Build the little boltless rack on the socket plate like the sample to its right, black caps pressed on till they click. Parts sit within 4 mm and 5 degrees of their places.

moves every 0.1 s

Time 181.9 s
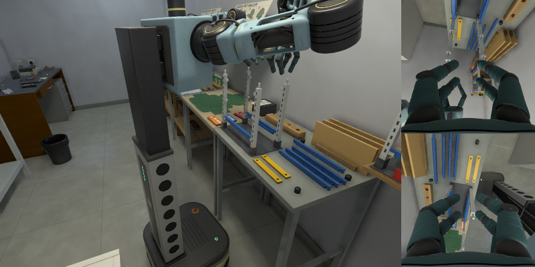C528 R573540443500600500414500449026t519479631i519521631m481522631r481478631e567502369 L560539493533577445586500551032t519524631i519476631m481476631r481523631e485504574

hold
hold
hold
R498501501 L498501501
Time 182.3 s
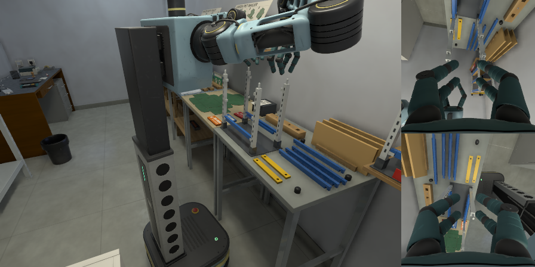C528 R573540443500600500414500449026t519479631i519521631m481522631r481478631e567502369 L560539493533577445586500551032t519524631i519476631m481476631r481523631e486504574

R499507500e501508501 L499508500e501508500
R499516499e500516500 L499516499e501516500
R499521499e500522501 L499521499e501523500
R499521500e500522501 L499520500e500523500
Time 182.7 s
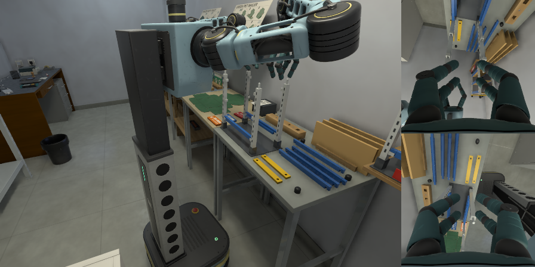C528 R573545442500600500414500449026t519479631i519521631m481522631r481478631e567507368 L560545492533577445586500551032t519524631i519476631m481476631r481523631e486509574

R498514501e501515502 L498514500
hold
R498501500 L498502500
hold
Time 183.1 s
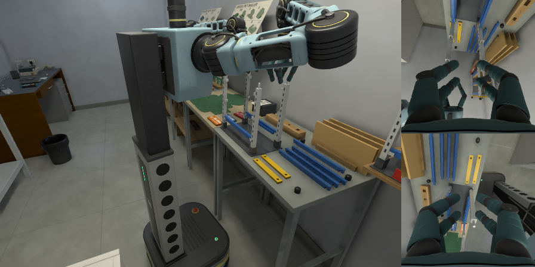C528 R573547443500600500414500449026t519479631i519521631m481522631r481478631e567510369 L560547492533577445586500551032t519524631i519476631m481476631r481523631e485512574

hold
hold
R507506500500501499500 L499493508498501499500
R517513501501501498500 L499487518495502498500
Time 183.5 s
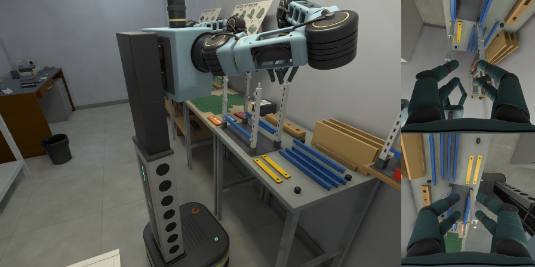C528 R574549442500600500414500450026t519479631i519521631m481522631r481478631e567511368 L560546494533576444586500550032t519524631i519476631m481476631r481523631e485513574

R531522502501502497500 L497487535491503496500
R543529502502503496500 L493492549488504494500
R551535502502504495500 L487507557486505493500
R555538502502504494500 L482520560486505493500
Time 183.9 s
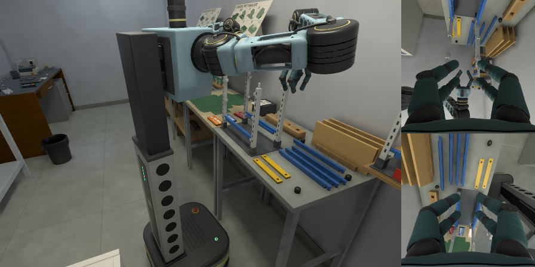C528 R589558443504600502412504453026t519479631i519521631m481522631r481478631e567514369 L558545509534565433589501546032t519524631i519476631m481476631r481523631e474519579

R557540502502504494500 L479530559486505493500
R558540501502504494500 L477534559486505493500
R559540501503504494500 L477535558486506493500
R559541501503504493500e511506515 L477535558486506493500
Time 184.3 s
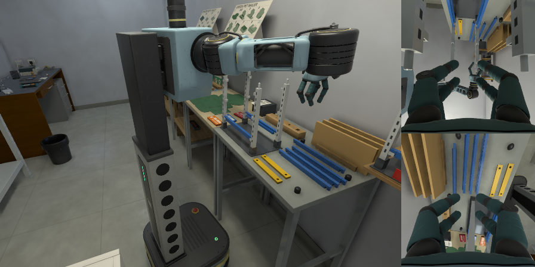C528 R608572444509600504410510457026t519479631i519521631m481522631r481478631e570517372 L551556529535550421591501541032t519524631i519476631m481476631r481523631e457530581

R559541502503504493500e512505518 L478534556487505494500
R559540501502504493500 L480532553488505494500
R559540501502504493500 L483527543490504495500
R558540501502504493500 L487520532493503496500
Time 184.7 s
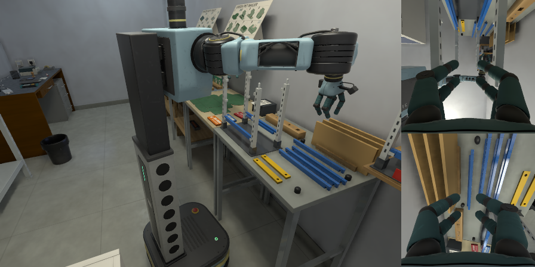C528 R628586445515599506409516461026t519479631i519521631m481522631r481478631e575519379 L545566546533537413593500536032t519524631i519476631m481476631r481523631e452535581

R557539501503504493500 L492512518496502497500
R553536501503504494500
R544530501502503495500
R533522501502502495500
